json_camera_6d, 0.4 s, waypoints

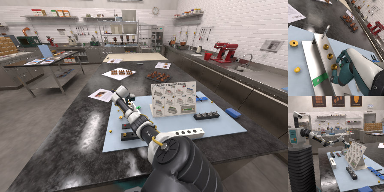R -135 69 898, 0 82 57, 36 -53 77, 16, tips 16 25 108, 18 66 108, 6 45 63, -10 43 56, -22 41 51. Base. Head -58 34. Camera 666, 0 -82 -57
{"arm": {"position": [-0.135, 0.069, 0.898], "rotation": [-0.932, -0.207, 0.297, 0.362, -0.527, 0.769], "gripper": 0.016, "thumb": [0.016, 0.025, 0.108], "index": [0.018, 0.066, 0.108], "middle": [0.006, 0.045, 0.063], "ring": [-0.010, 0.043, 0.056], "little": [-0.022, 0.041, 0.051]}, "base": [0.000, 0.000, 0.000], "head": [-1.016, 0.599]}

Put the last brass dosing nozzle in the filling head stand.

{"arm": {"position": [-0.135, 0.027, 0.859], "rotation": [-0.989, -0.098, 0.112, 0.147, -0.516, 0.844], "gripper": 0.021, "thumb": [0.016, 0.022, 0.107], "index": [0.017, 0.071, 0.108], "middle": [0.006, 0.043, 0.073], "ring": [-0.010, 0.039, 0.063], "little": [-0.021, 0.040, 0.056]}, "base": [0.000, 0.000, 0.000], "head": [-1.016, 0.599]}
